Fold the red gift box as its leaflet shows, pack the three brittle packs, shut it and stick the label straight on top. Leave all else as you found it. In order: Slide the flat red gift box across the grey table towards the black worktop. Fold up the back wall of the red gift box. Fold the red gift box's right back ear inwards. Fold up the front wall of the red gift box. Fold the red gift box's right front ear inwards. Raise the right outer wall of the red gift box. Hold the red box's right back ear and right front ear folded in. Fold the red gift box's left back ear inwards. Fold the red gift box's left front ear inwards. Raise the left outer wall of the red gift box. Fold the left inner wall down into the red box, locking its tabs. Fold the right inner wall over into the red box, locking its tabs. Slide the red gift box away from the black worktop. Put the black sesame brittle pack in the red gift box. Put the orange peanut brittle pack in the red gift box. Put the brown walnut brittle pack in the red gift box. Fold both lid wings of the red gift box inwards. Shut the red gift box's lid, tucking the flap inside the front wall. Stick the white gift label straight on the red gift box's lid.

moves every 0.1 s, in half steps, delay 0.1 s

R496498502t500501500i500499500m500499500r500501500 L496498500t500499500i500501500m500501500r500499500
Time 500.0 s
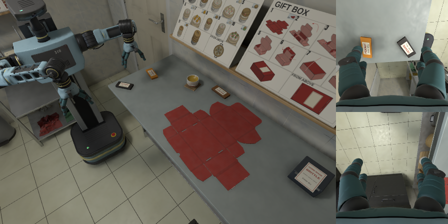C548 R375666418500600500585500553112t519434631i519566631m481566631r481434631e299622424 L432671516500600500416500447112t519566631i519434631m481434631r481566631e419649583

R478500499t500512500i500488500m500488500r500512500 L489498483t500488500i500512500m500512500r500488500
R452500493 L476498459
R444500491t500511499i500489499m500489499r500511499 L473498454t500489500i500511500m500511500r500489500
R460498492t500511499i500490499m500490499r500510499 L478498469t500489500i500511500m500511500r500489500
Rt500512500i500489500m500489500r500511500 Lt500489500i500511500m500511500r500489500
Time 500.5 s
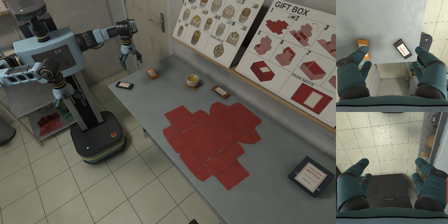C548 R368666417500600500585500553089t519448631i519553631m481553631r481447631e293622421 L429671509500600501415500447090t519553631i519446631m481446631r481553631e422647579

R496498504t500513500i500488500m500488500r500512500 Lt500489500i500511500m500511500r500489500
Rt500513500i500488500m500488500r500512500 Lt500489500i500511500m500511500r500489500
Rt500512500i500488500m500488500r500512500 Lt500489500i500511500m500511500r500489500
Rt500512500i500488500m500488500r500512500 Lt500489500i500511500m500511500r500489500
R494500498t500512500i500488500m500488500r500512500 Lt500495500i500511500m500511500r500489500
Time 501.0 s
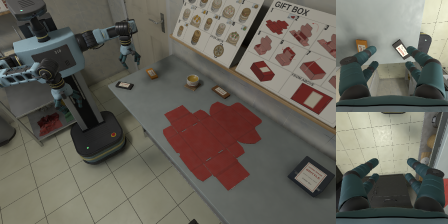C548 R367666417500600500585500553052t519468631i519536631m481536631r481464631e292622420 L429671509500600500416500447056t519534631i519463632m481463632r481537632e422647579

R492498500t500512500i500488500m500488500r500512500 L494496500t500495500i500505500m500505500r500495500
Rt500512500i500488500m500488500r500512500 Lt500498499i500501499m500501499r500499499
R494498500t500512500i500488500m500488500r500512500 Lt500493498i500507498m500507498r500493498
Rt500505500i500487500m500487500r500513500 Lt500499500i500502500m500502500r500498500
Rt500504500i500494500m500494500r500506500 Lt500497500i500505499m500505499r500494499
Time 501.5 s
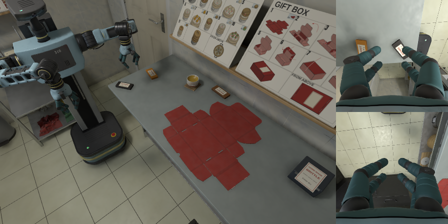C548 R367666417500600500585500553016t519487631i519518631m481518631r481482631e291622420 L428671509500600500415500447038t519526630i519472631m481472631r481528631e422646579

Rt500502500i500494500m500494500r500506500 Lt500502501i500499501m500499501r500501501
Rt500505498i500494497m500494497r500506497 L498498500r500501500
R498490502t500503499i500495498m500495498r500505498e502490502 L498490500e502496496
R498476502t500500501i500499500m500499500r500501500e502474502 L496476500r500501500e502482496
R496458502t500498501e502458502 L496456500e502462496
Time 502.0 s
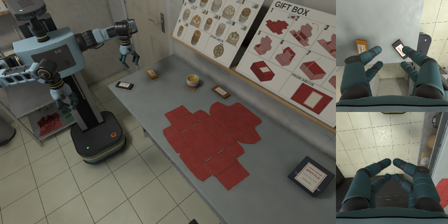C548 R367665417500600500585500553002t519491630i519509630m481509630r481491630e291622420 L428670509500600500415500447040t519528631i519472631m481472631r481528631e422646578

R496442502e502450502 L496442502e502450496
R496436500e502446502 L496436502e502444496
R498440500e504446502 L498440500e502444496
R498444500e502446502 L498444500e502444498
R498448500e502450500 L498446500e500446498
